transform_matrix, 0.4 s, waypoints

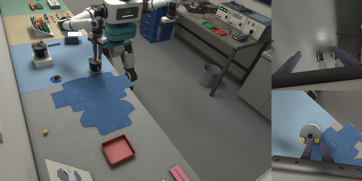R 421 -380 141, 0 0 -100, 86 50 -1, 28. L 490 155 235, 0 0 -100, 0 -100 0, 128. Base. Camera 1541 -822 948, -59 44 -68, 50 86 11
right matrix: -0.502 0.865 -0.004 0.421 0.865 0.502 -0.004 -0.380 -0.001 -0.006 -1.000 0.141; gripper: 0.028
left matrix: 1.000 0.001 0.000 0.490 0.001 -1.000 0.000 0.155 0.000 0.000 -1.000 0.235; gripper: 0.128
base: 0.000 0.000 0.000

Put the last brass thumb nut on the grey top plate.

right matrix: -0.503 0.865 -0.005 0.421 0.865 0.503 -0.004 -0.380 -0.001 -0.006 -1.000 0.140
left matrix: 1.000 0.001 0.000 0.491 0.001 -1.000 -0.001 0.155 0.000 0.001 -1.000 0.235
base: 0.011 0.000 0.000
